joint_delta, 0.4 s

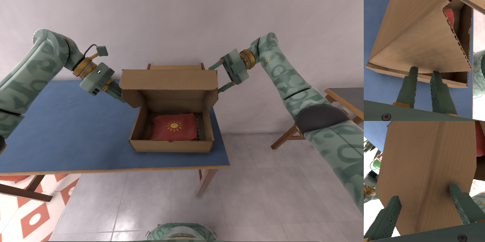R joints 81 23 -41 56 156 -125 97, 586 -110 1042, -28 83 -48, -42 -55 -72, 72. L joints 77 47 -46 88 140 -113 -16, 549 219 1006, 0 -61 -79, -100 1 0, 20. Torso joints 261. Base. Head 0 49. Camera 177 0 1292, 66 0 -75, 0 -100 0

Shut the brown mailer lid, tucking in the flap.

R491498501514488514498500 L501493498504493506505500
